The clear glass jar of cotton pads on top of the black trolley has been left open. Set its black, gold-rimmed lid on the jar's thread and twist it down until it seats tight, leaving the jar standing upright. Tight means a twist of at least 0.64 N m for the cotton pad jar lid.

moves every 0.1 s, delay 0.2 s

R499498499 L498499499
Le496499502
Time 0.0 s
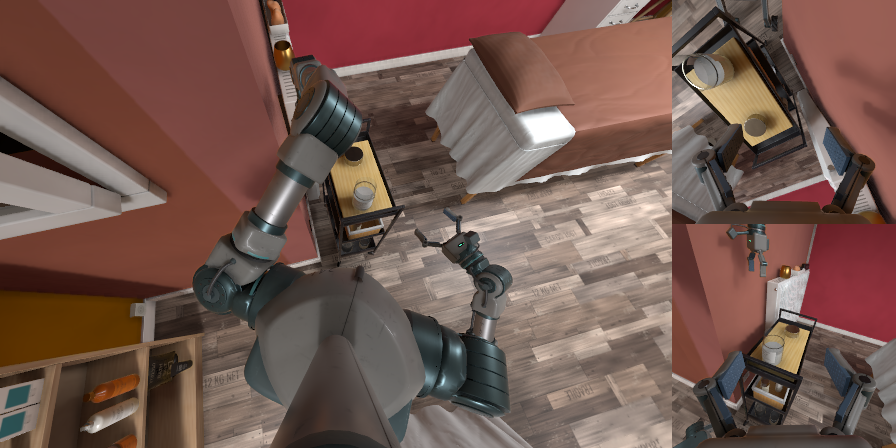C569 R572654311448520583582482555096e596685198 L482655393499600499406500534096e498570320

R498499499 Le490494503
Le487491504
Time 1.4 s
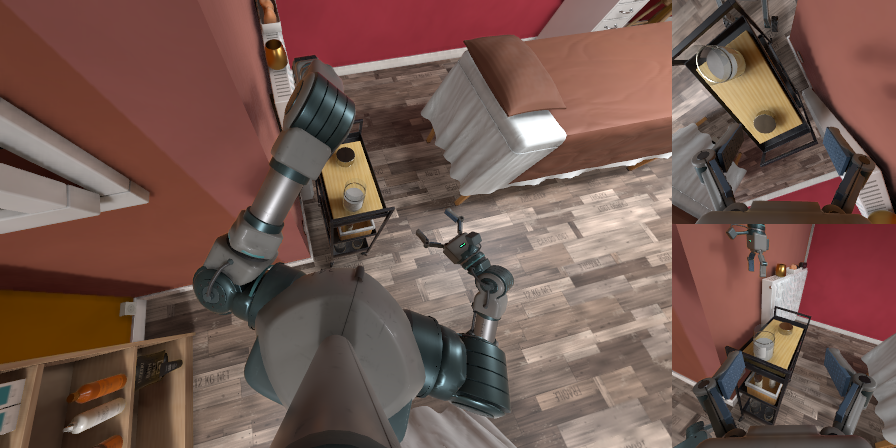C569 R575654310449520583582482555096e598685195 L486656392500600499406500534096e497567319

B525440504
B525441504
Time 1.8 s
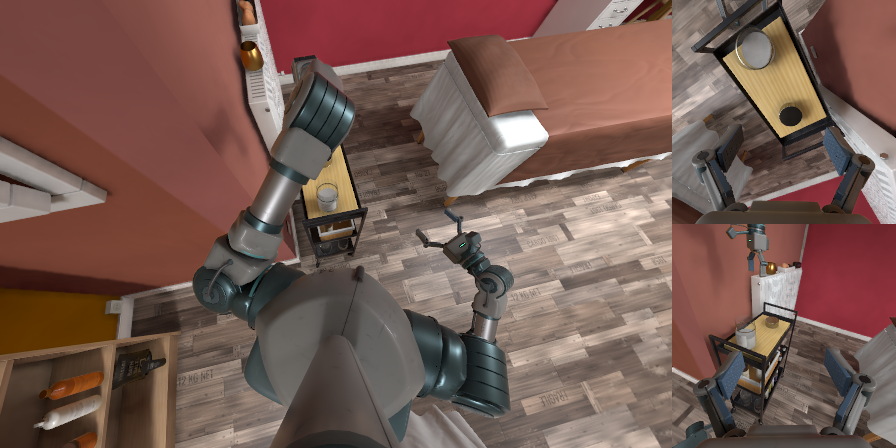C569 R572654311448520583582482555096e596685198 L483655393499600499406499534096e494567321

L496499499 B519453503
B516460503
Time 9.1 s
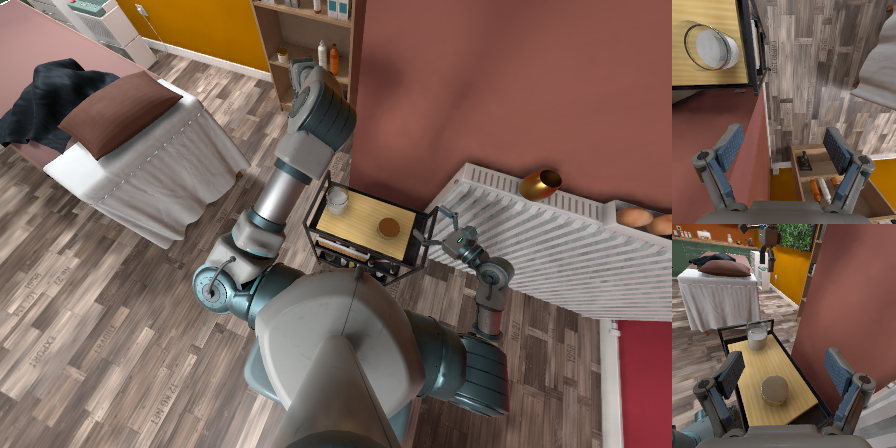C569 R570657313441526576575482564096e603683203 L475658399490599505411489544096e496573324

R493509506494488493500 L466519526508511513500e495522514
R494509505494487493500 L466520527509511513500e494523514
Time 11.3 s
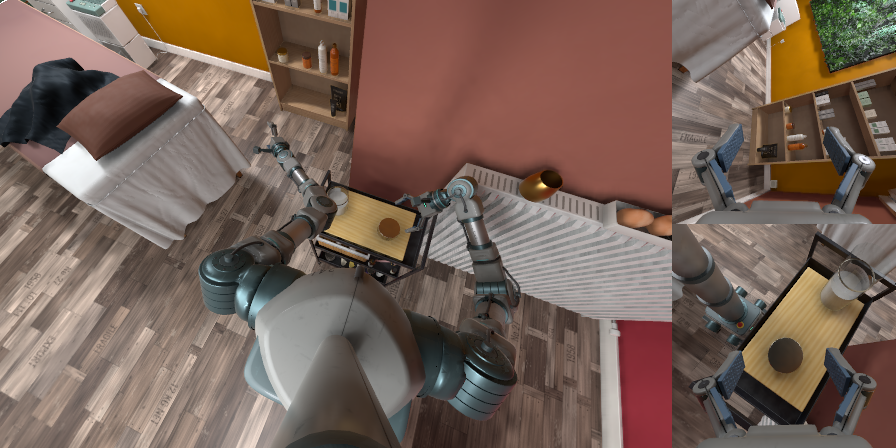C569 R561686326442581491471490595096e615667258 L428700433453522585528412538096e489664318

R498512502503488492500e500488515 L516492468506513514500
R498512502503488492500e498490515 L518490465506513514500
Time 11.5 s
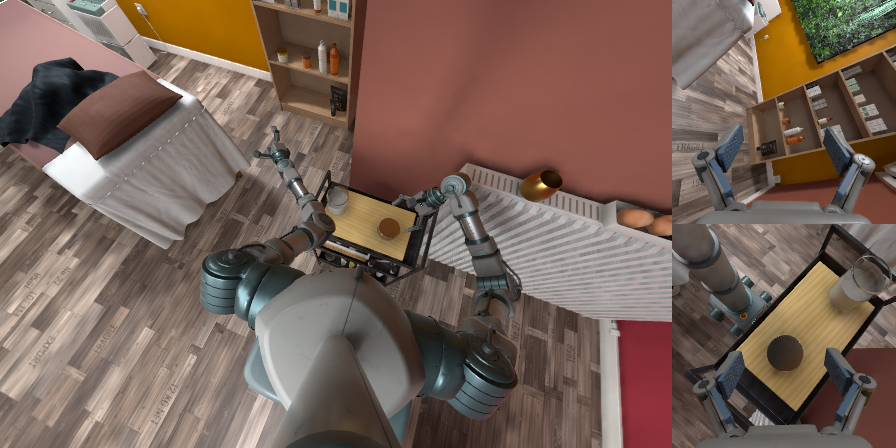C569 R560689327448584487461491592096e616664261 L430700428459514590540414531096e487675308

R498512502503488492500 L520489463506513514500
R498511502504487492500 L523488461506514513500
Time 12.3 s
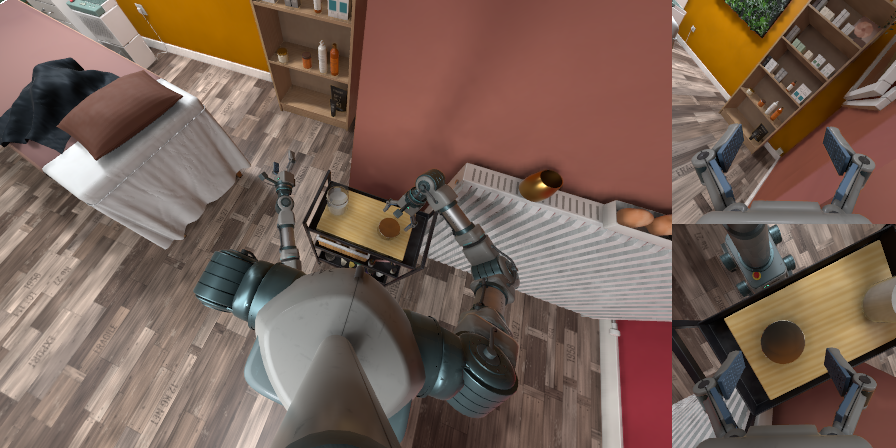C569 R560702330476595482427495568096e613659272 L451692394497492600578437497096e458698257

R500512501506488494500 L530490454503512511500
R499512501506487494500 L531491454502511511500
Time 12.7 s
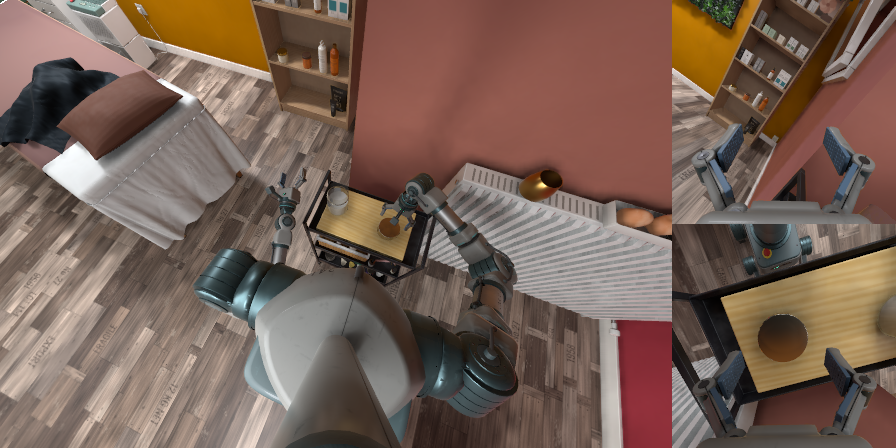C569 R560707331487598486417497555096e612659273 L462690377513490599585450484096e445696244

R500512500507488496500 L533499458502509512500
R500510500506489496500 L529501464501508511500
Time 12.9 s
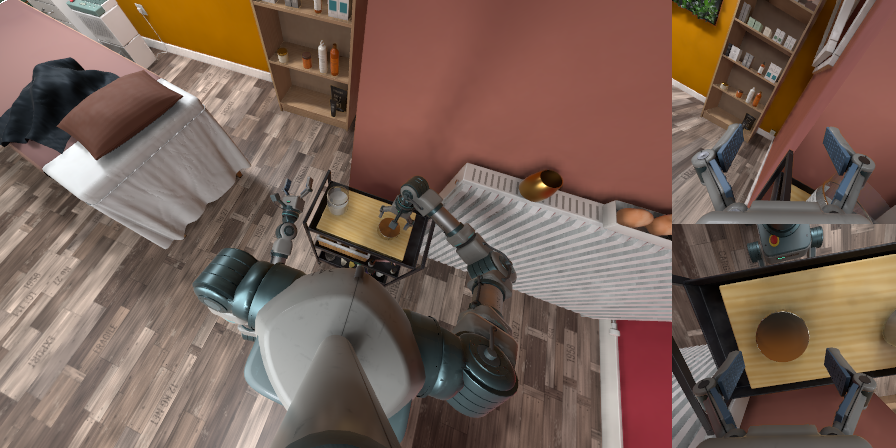C569 R560710331492599490411498546096e612659273 L469689367521490597587457477096e440693236

R501508500505492497500 L524503472500506510500
R500505500504494498500 L518503481500504507500
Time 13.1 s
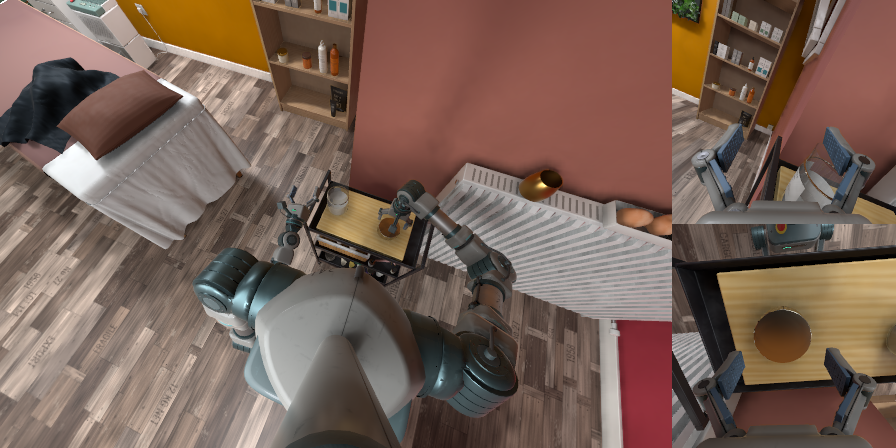C569 R560713332496600494407499538096e612660273 L476689358528492596589465471096e436690230

R500503499502496499500 L511502489501503504500
L505500495
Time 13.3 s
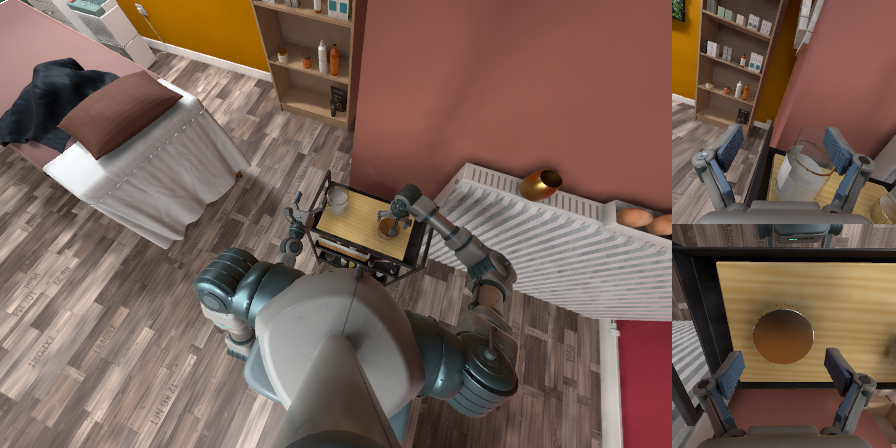C569 R560715332499600498405500531096e612660272 L481690352533495594590472467096e436688226

R500499500501500500500
hold
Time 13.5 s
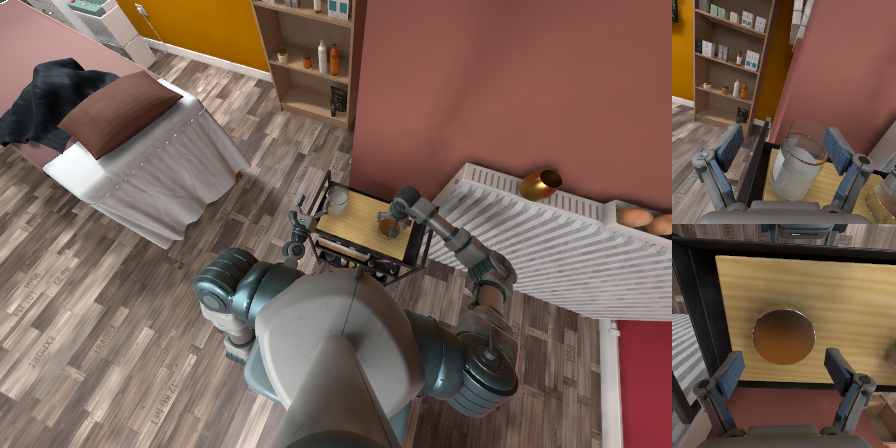C569 R559716332500600499404500528096e612660272 L484691349535495593590476465096e434688225

R500499499
hold
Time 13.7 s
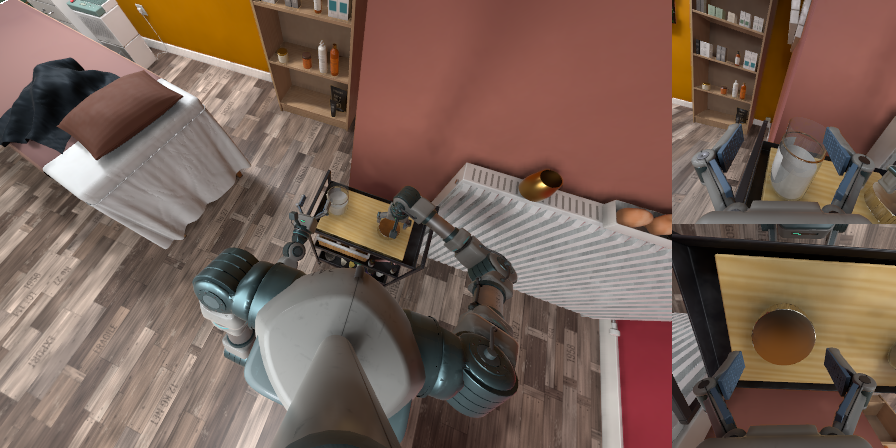C569 R560716332500600500404500528096e612660272 L484691349535495593590476465096e434688225

hold
R499498498 L499498499
R499497498
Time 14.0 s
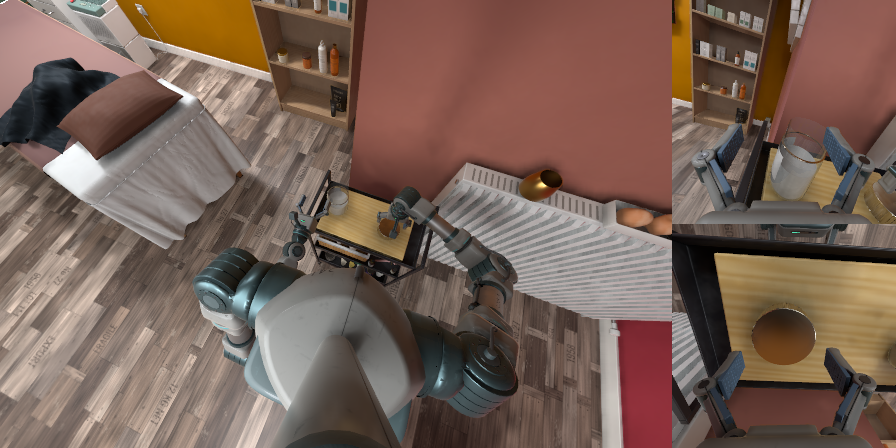C569 R560716332500600500404500528096e612660272 L484691349536495593590476464096e434688225

L499498498
hold
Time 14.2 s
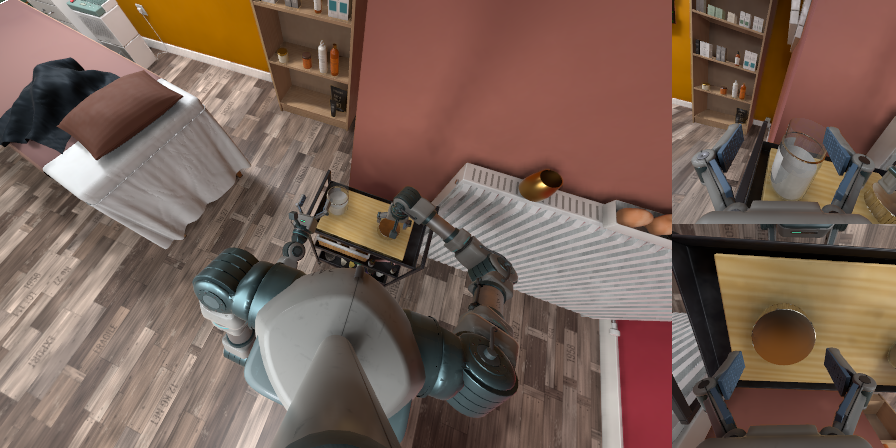C569 R560716332500600500404500528096e612660272 L484691349536495593590476464096e434688225

hold
hold
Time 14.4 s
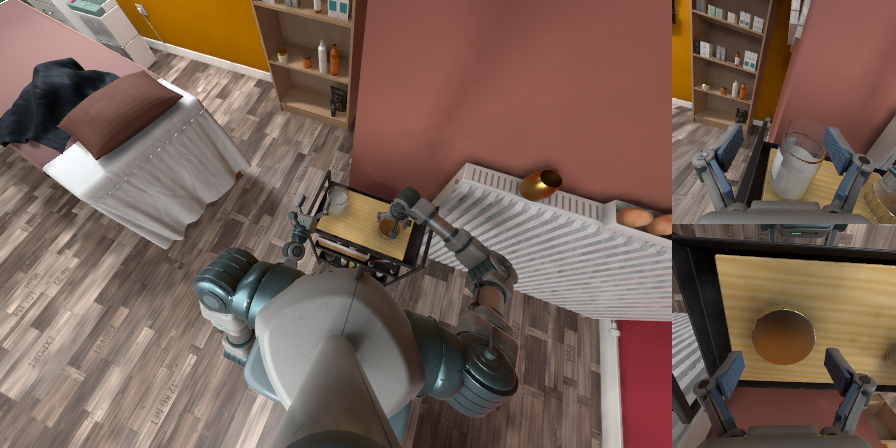C569 R560716332500600500404500528096e612660272 L484691349536495593590476464096e434687225

R500502498 L505501496499500502500
R499506497 L512504493498500504500
R500511497e496508497 L519509491497499507500
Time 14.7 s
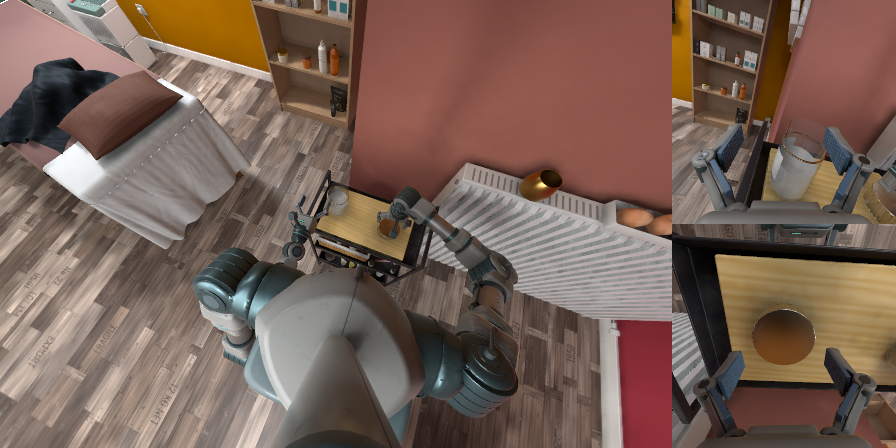C569 R560716332500600500404500528096e612660272 L484691349536495593590476464096e434687225

R500515498 L523514490496499510500
R500519499 L523521493495499511500
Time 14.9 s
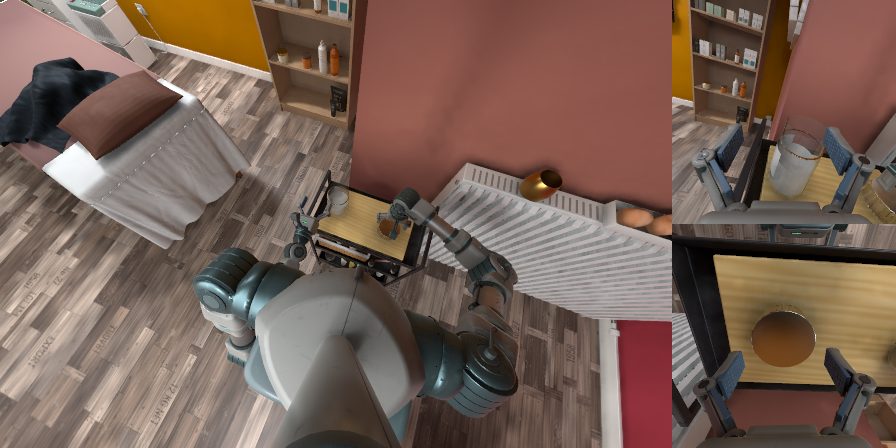C569 R560718331500600500404500528096e612660271 L487692347536498593591478465096e439687222

R500519499 L521527497495499512500
R499516499 L517530502495499512500
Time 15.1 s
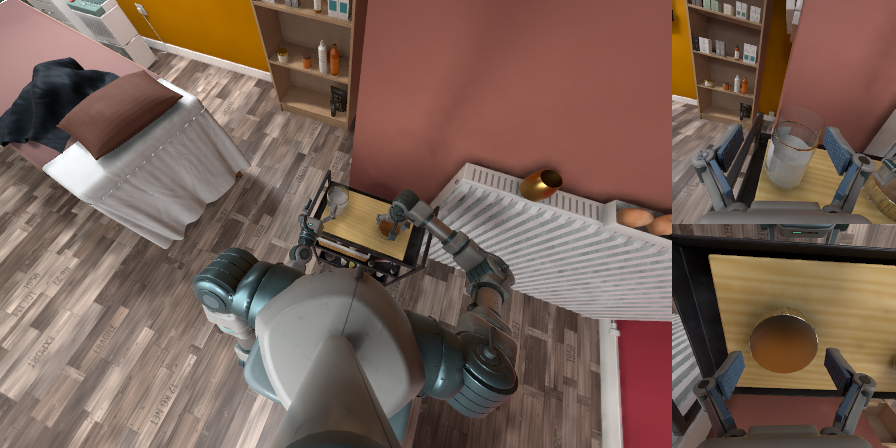C569 R560721331500600500404500528096e611662270 L491695345535503594593483466096e448686219

R499512499 L512531505495499511500
R499508499 L508528507496499507500
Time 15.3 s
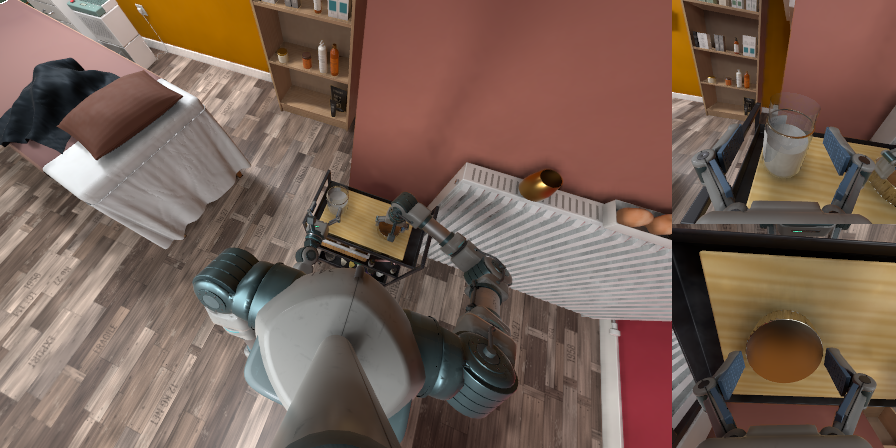C569 R559725331500600500404500528096e610664270 L496701345533509594594491468096e456685218

R499505500500500500479 L505524506498499503500
L502517505
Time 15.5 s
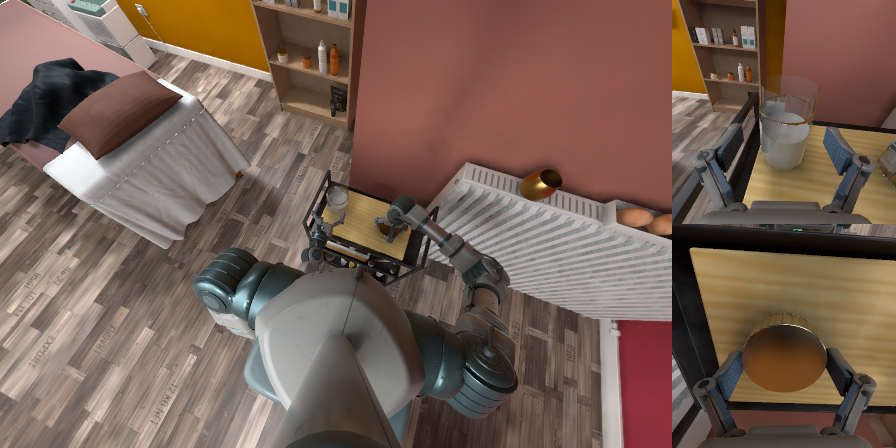C569 R559728331500600500404500528096e609665270 L499708346531515594595498469096e462685219

R499499499 L500510503
L499504502
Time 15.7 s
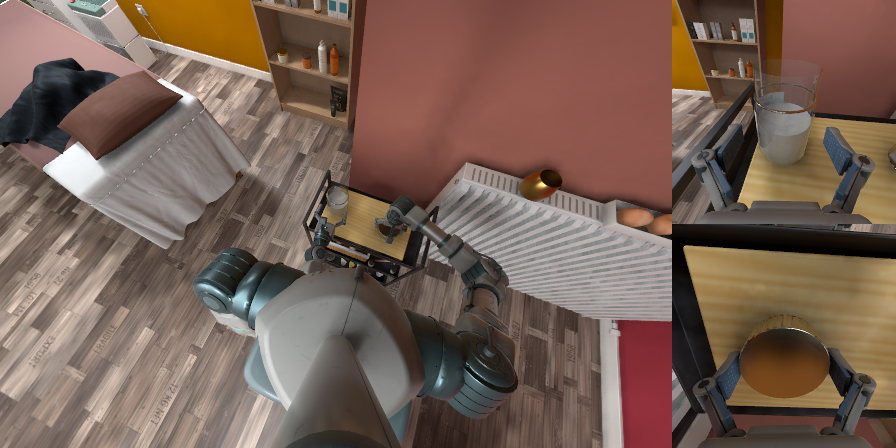C569 R559730331500600500404500528096e609665270 L500714348530517594595500469096e463687222

hold
hold
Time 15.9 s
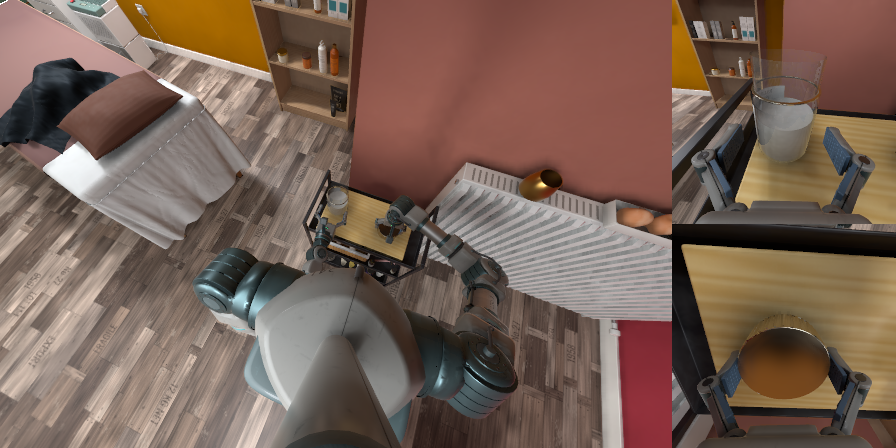C569 R559730331500600500404500528092e609665270 L500716348530517594595500470096e461688223

hold
hold
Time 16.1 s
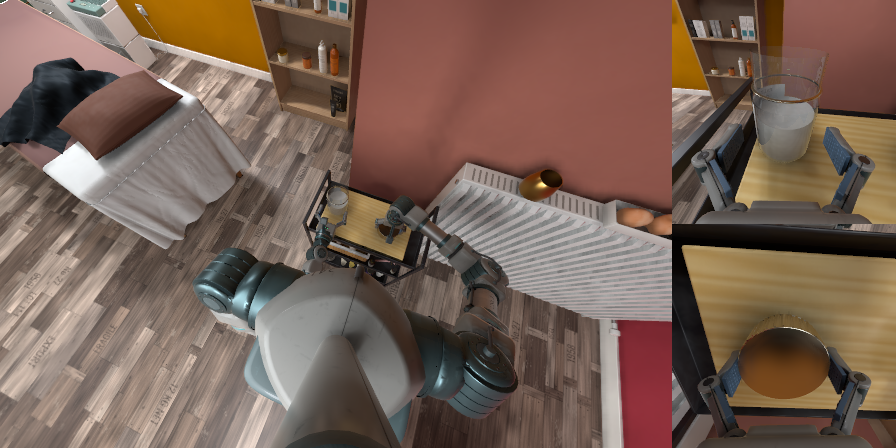C569 R559730331500600500404500528091e609665270 L500717349530517594595500470096e461688224

hold
R499490500500498500500
R498480500500497500500
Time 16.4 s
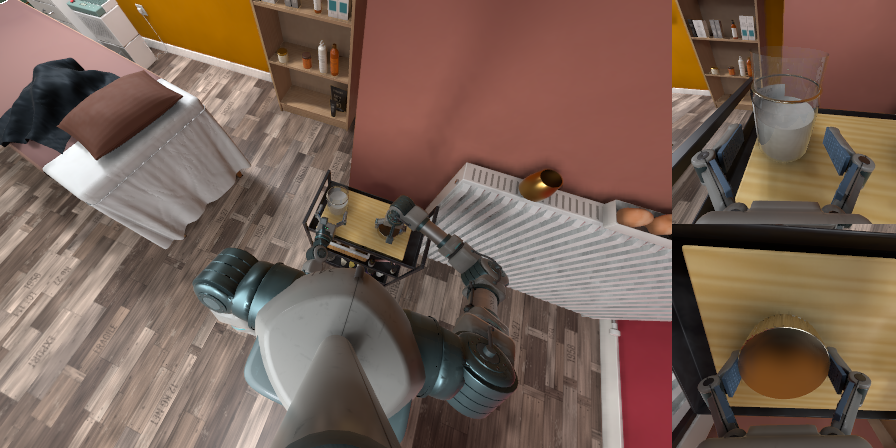C569 R559730331500600500404500528091e609665270 L500717349530517594595500470096e461688224

R495467502500495500500
R491458504500494500500
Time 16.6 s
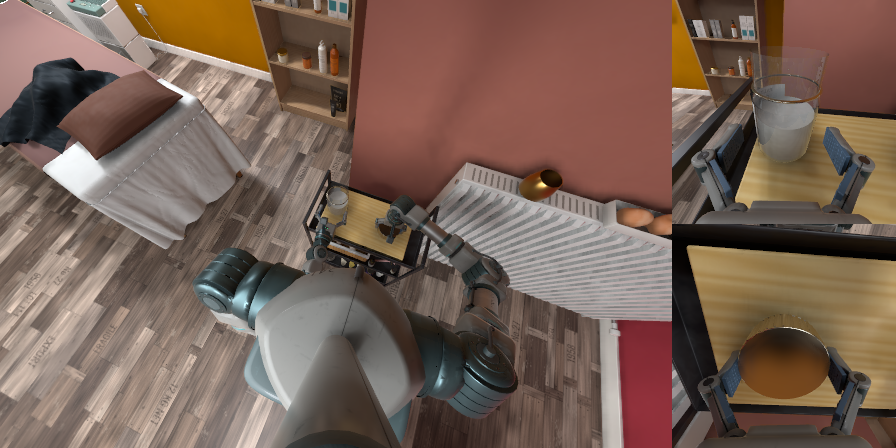C569 R559728331500600500404500526091e609665270 L500717349530517594595500470096e461688224

R486452506500493500500e496485517
R481452508499492500500e491486520
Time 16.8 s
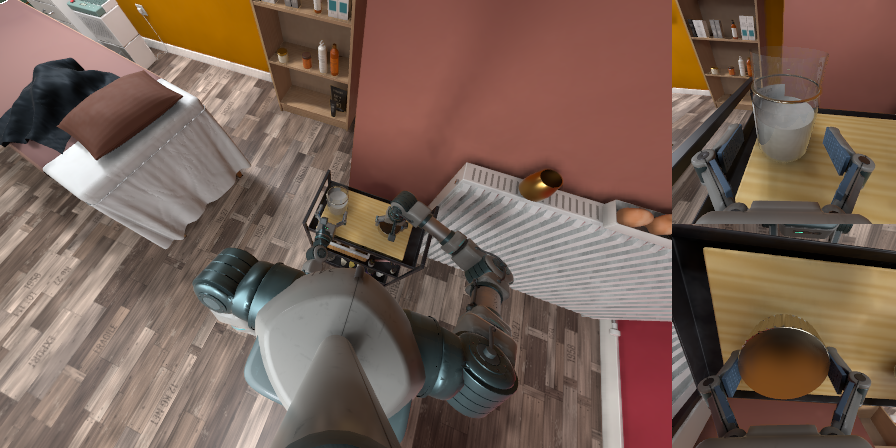C569 R558720332500600500403500523091e610662271 L500717349530517594595500470096e461688224

R477454511499492500500 L500500502
R473457513500492499500 L502502505
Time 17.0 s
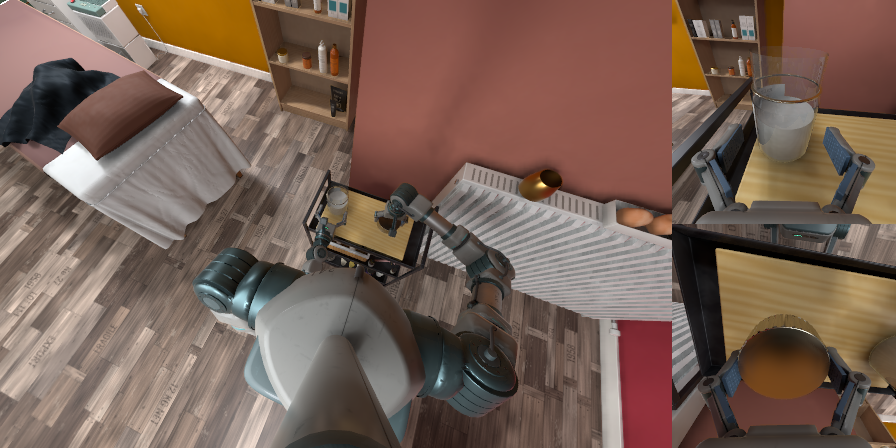C569 R554708334500600500401500516091e609658277 L500717349530517594595500470096e461688224

R468461515500492500500e480477531 L503503509
R464465517500492500500e477473532 L503503513
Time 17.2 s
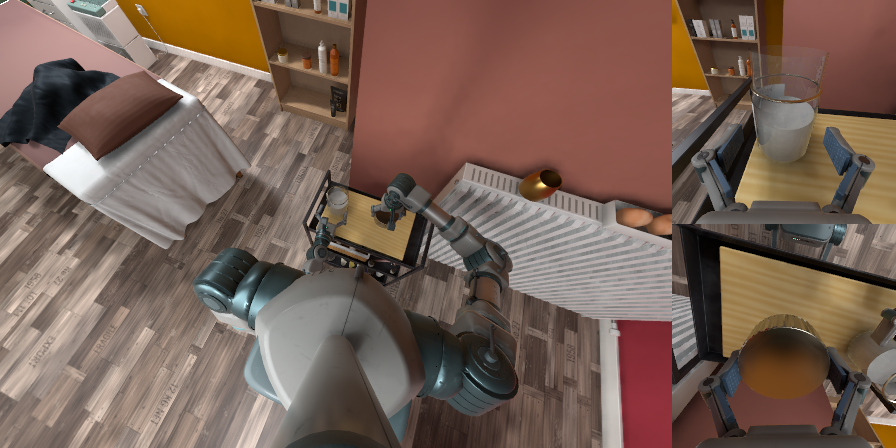C569 R549698337500600500400500510091e606654283 L501718350530517594595500470096e461689225

R461470519500492500500e471474531 L504503515500501501500
R458476520500492500500e468472530 L504503516
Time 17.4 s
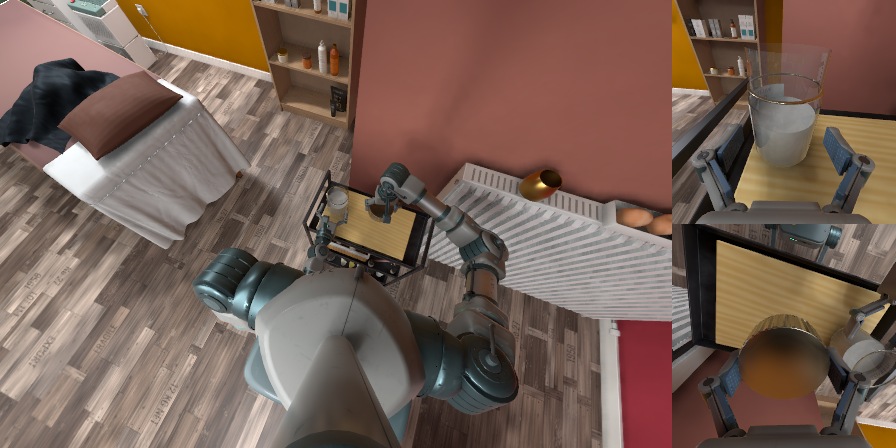C569 R543693340500600500400500505091e604651286 L502718352530517594595500470096e462689226

R455483522500492501500e463475527 L504502516
R455488522501492501500e458483522 L505502515
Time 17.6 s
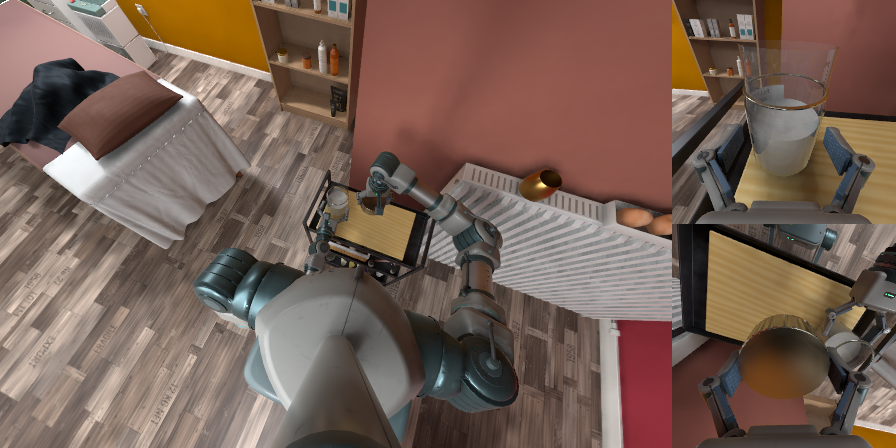C569 R535687344500600499400500499091e597645293 L503719355531518594595501469096e463690230

R454495523501492500500e453489517 L504500513
R456502522501492500500e450493514 L503500510
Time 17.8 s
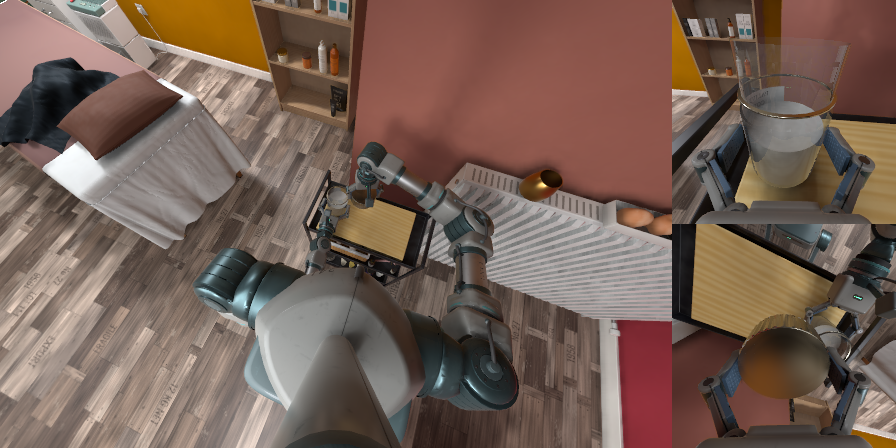C569 R525684349500600499400500493091e590639299 L504720359531517594595501469096e465692233

R462507518501493501500 L502500506
R470510514502494501500 L502499504500500500483
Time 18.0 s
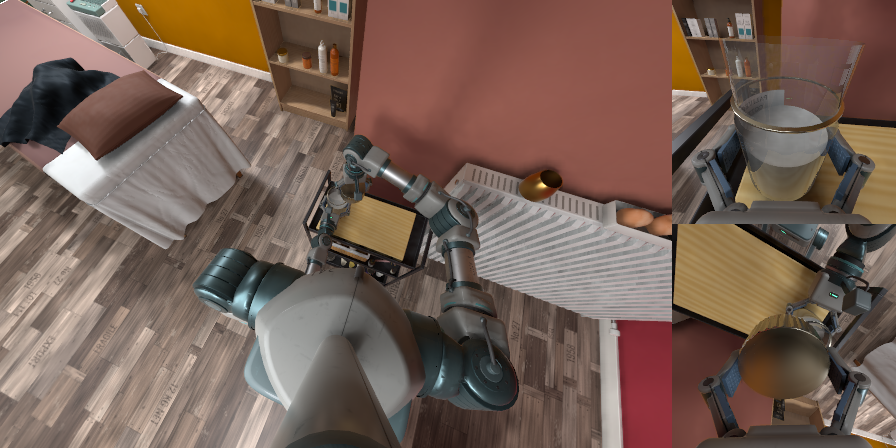C569 R513684355501600498401501486091e574636304 L505721362531518594595501469096e467692237

R482510508502496500500
R492509503501498500500
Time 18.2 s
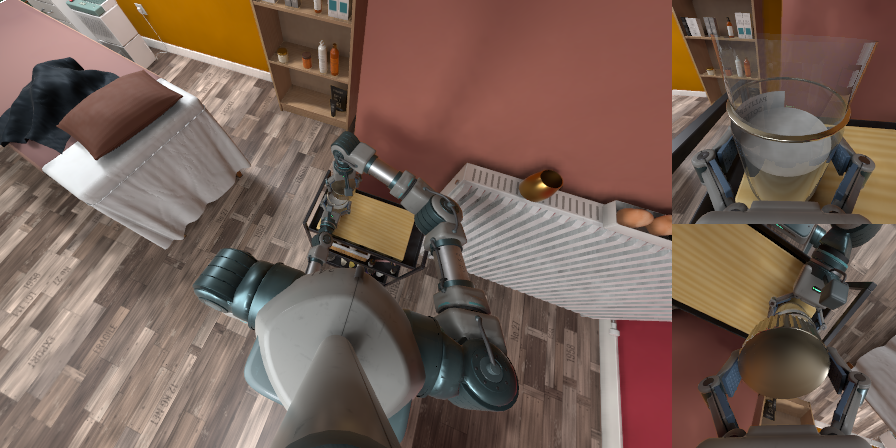C569 R508686358500600499402500482091e570635305 L506721363531518594595500469096e468693237

R498505501
L501499499
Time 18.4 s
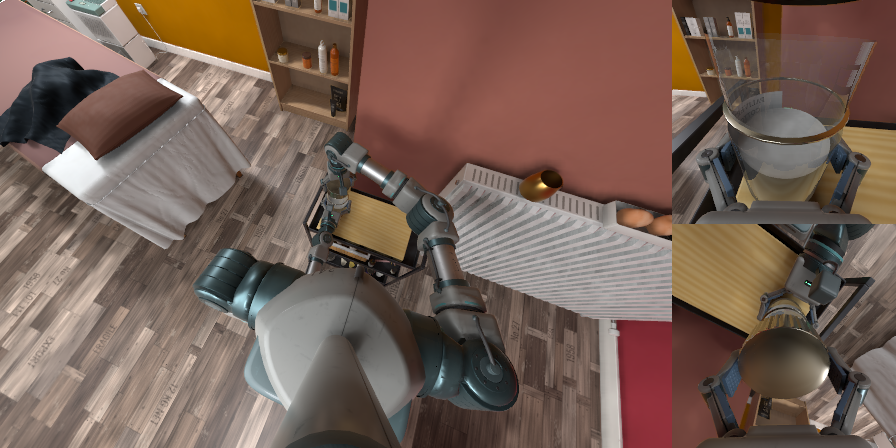C569 R505688360501600500402501479091e564635306 L506721363531518594595500469092e468693238

hold
hold
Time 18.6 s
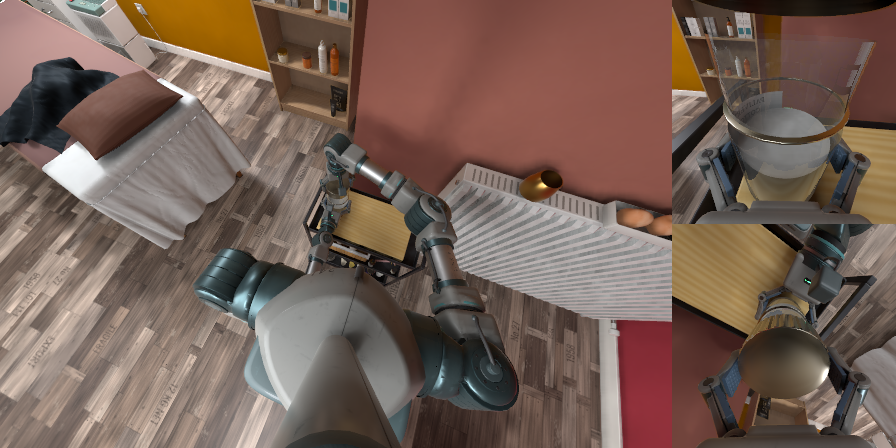C569 R504689360501600500402500479091e563635306 L506721363531518594595500469092e468693238

hold
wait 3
R502498498
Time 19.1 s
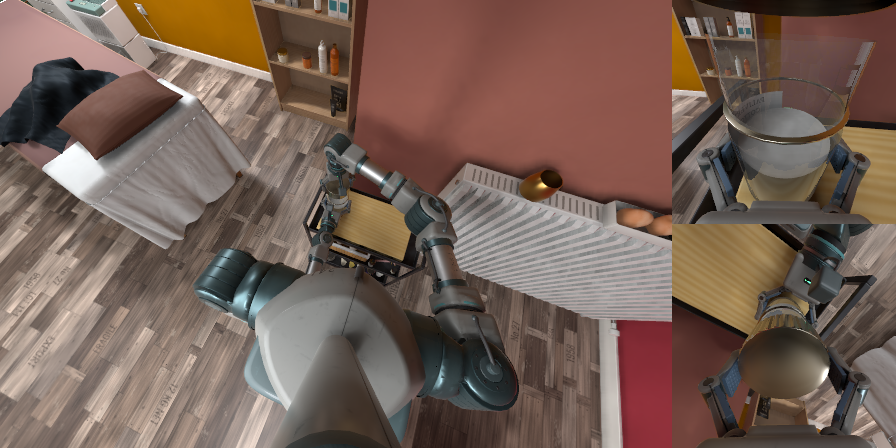C569 R504689360500600500402500479091e563635306 L506721363531518594595500469092e468693238

hold
hold
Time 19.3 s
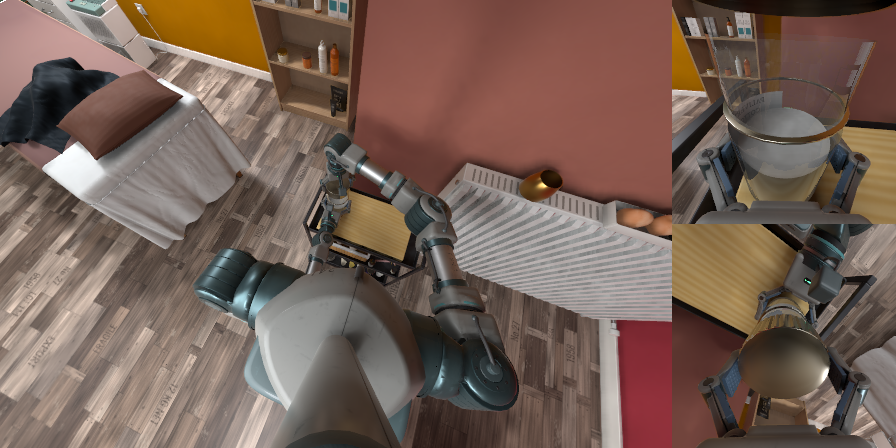C569 R504689360500600500402500479091e563635306 L506721363531518594595500469092e468693238

hold
R502499497508500502500
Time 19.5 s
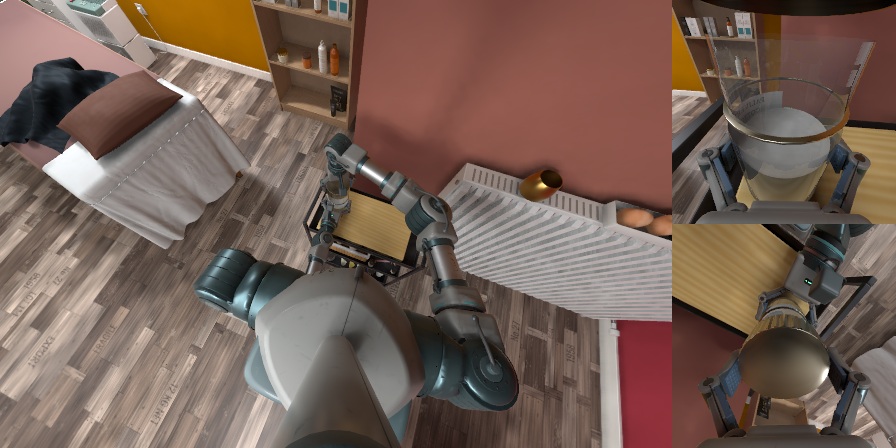C569 R505689360500600500402500479091e563636306 L506721363531518594595500469092e468693238

R503500495514500503500
R503503494513500503500
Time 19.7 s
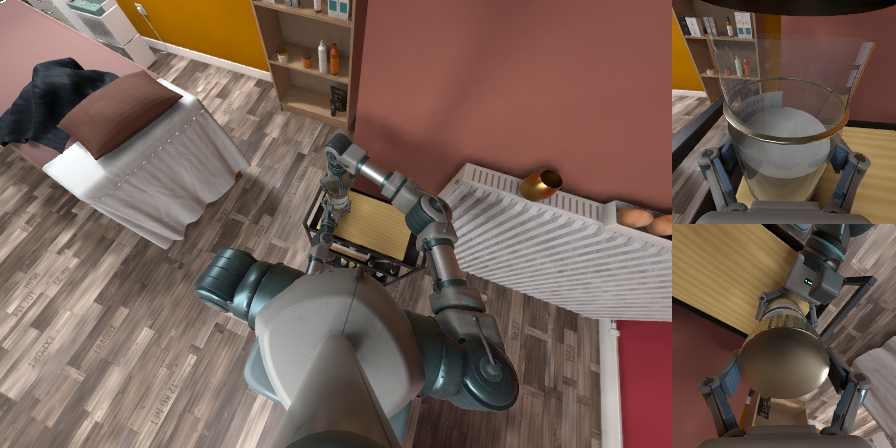C569 R505689360500600501402500479091e563636306 L506721363531518594595500469092e468693238

R501505496508500502500
R499503502
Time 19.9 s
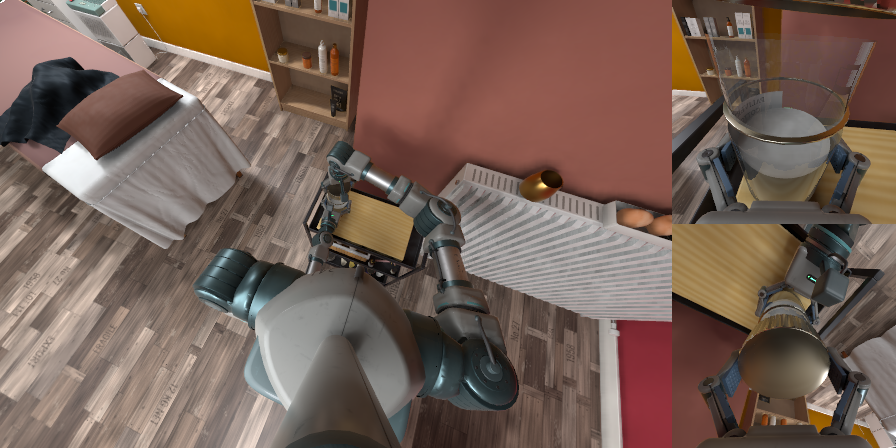C569 R505689359498599513402501479091e570637305 L506721363531518594595500469092e468693238

R498501506
R499502505497500499500
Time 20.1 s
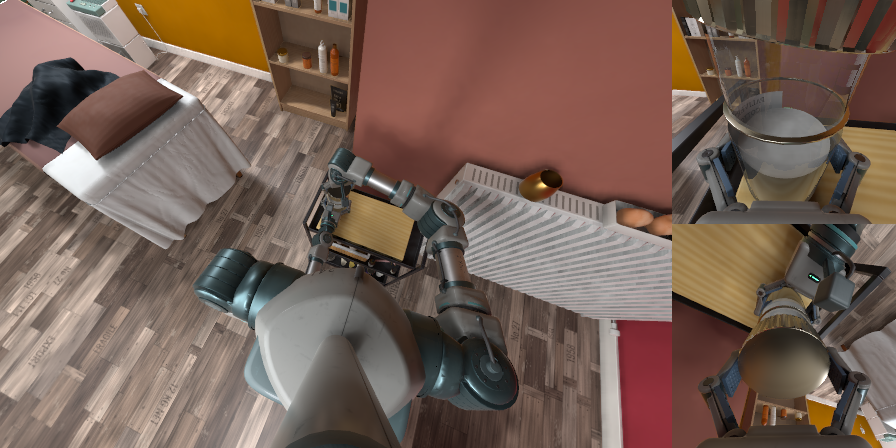C569 R505691359497598517402500479091e572639304 L506721364531518594595500469092e468693238

R500504502494500499500
R501505501493500499500
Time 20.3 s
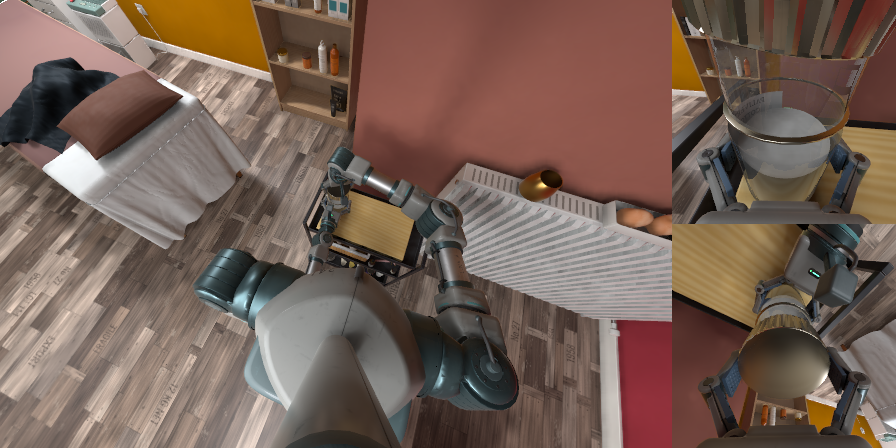C569 R505692360497599516402500479091e571639304 L506721364531518593595500469092e468693238

R501504499494500499500
R501502499497500499500
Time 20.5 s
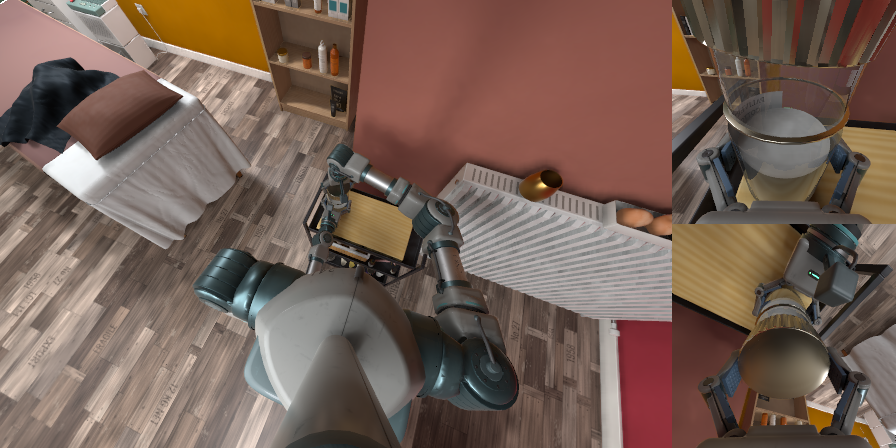C569 R505693361498599510402500479091e569639305 L506721364531518593595500469092e468693238

R500499499
hold
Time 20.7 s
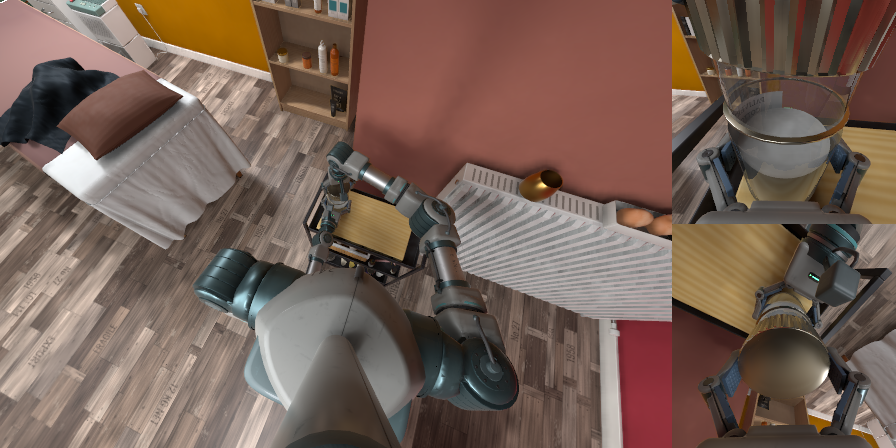C569 R505694361498600506402500479091e567638305 L506721363531518594595500469092e468693238

hold
R501503499498500499500
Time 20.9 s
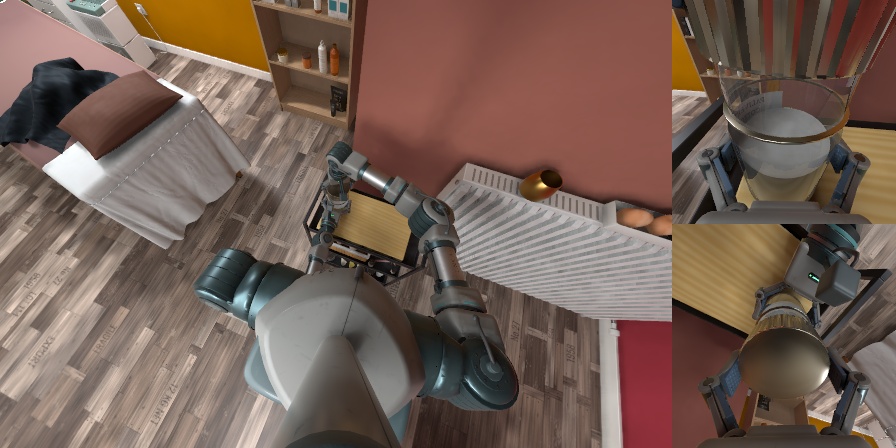C569 R505694361499600506402500479091e566638305 L506721364531518593595500469092e468693238

R501508498495500499500
R500512498495500499500
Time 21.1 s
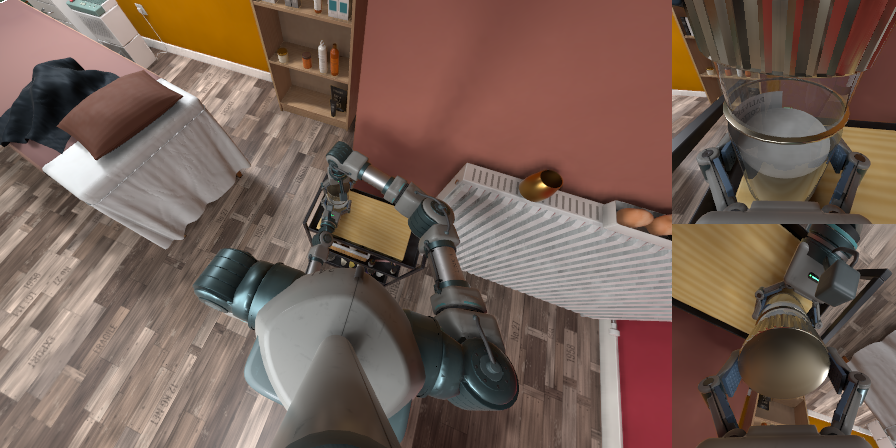C569 R505694361499600506402500479091e566638305 L506721364531518593595500469092e468693238

R500513498
R501511498
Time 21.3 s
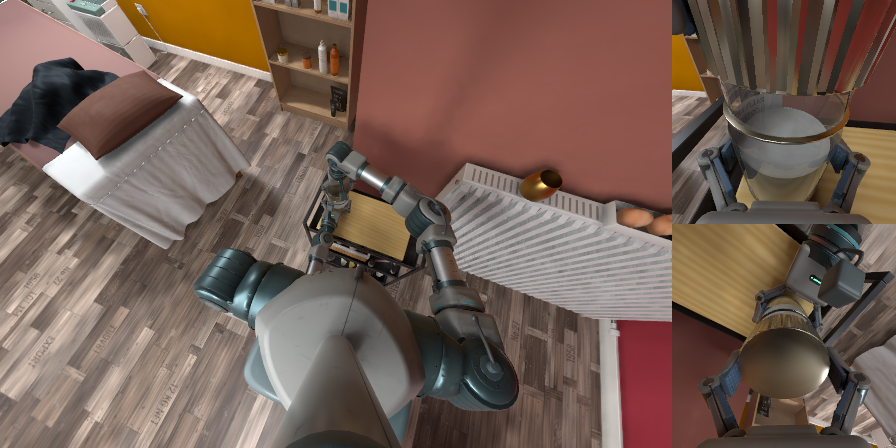C569 R505697361500600501402500479091e564639305 L506721364531518593595500469092e468693238

R501506498500501500500
R501502499500510500500
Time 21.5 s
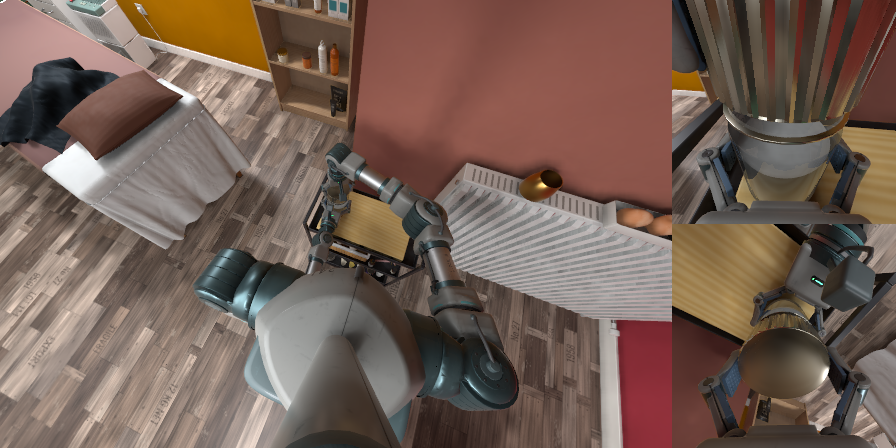C569 R505700361500600500402500479091e562640304 L506721363531518594595500469092e468693238

R501501499500523500500
R501501498500537500500e497508497
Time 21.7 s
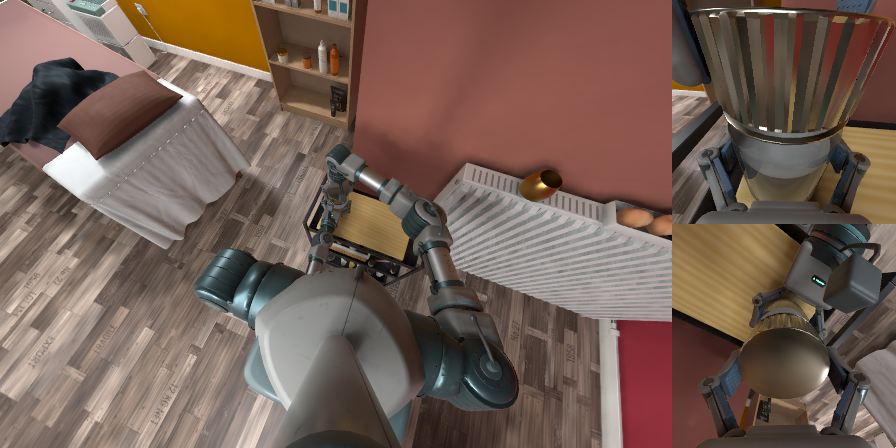C569 R505700361500600500402500481091e562640304 L506721364531518593595500469092e468693238

R501501498499547500500
R501501498499552500500
